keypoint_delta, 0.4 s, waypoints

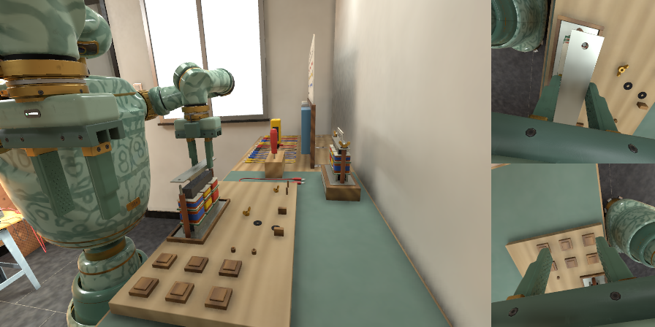R -193 112 247, 0 100 0, -97 0 22, 57. L -128 176 608, 0 100 -1, 97 0 -22, 32. Base. Camera 348, -2 29 96, 100 7 0

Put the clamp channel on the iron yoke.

R500500500 L499504500492501501509501497 B500500500
